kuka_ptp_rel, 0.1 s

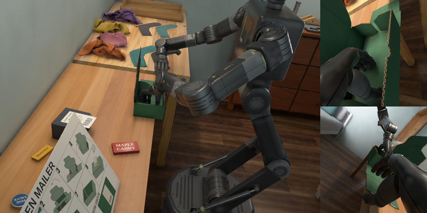R joints 31 45 -45 60 129 -85 -111, 386 -249 829, -7 55 -83, -11 83 55, 54, tips 15 12 124, 21 81 125, 4 82 125, -13 82 121, -27 84 109. L joints 58 36 -93 100 45 -40 24, 412 43 818, 0 1 -100, -59 81 1, 54, tips 15 -12 124, 21 -81 125, 4 -81 125, -13 -82 121, -27 -84 109. Torso joints 374. Base. Camera 359 1249 1580, 1 -85 -53, -99 -9 13

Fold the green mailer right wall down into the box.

R: PTP_REL {A1 -0.74, A2 -1.07, A3 0.67, A4 -1.13, A5 0.86, A6 0.21, A7 -0.59}
R: GRIP(54.5)
L: GRIP(54.5)
